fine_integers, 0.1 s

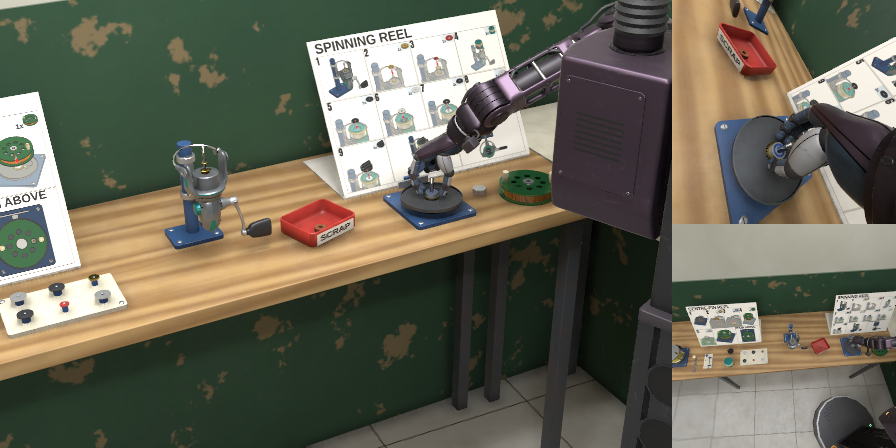R 497 -173 801, 0 0 -100, 95 31 0, 27, tips 13 19 104, 21 58 105, 4 59 105, -9 36 48, -18 35 44. Base. Camera -499 1139 1620, 60 -64 -48, -74 -68 -2
49678,-17252,80067,18445,25411,-3,2712,1280,1889,10440,2093,5827,10526,431,5895,10523,-859,3606,4784,-1839,3460,4376,0,0,0

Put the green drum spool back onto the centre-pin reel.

49682,-17255,80063,18450,25416,-4,3175,1275,1725,10438,1988,6108,10525,531,6169,10521,-862,3514,5132,-1824,3363,4623,9,2,1
